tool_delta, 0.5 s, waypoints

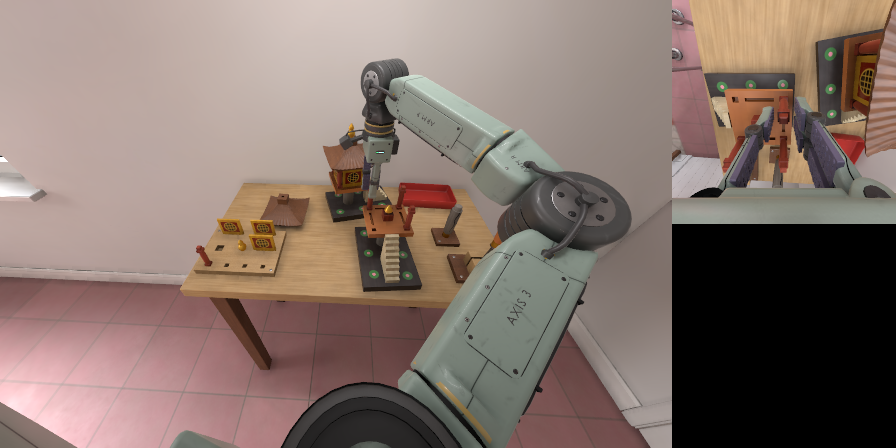R 94 357 520, 0 100 0, -4 0 100, 26. Base. Camera 547, 0 68 73, 100 0 0

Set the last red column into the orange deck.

R532493465500500500503 B500500500
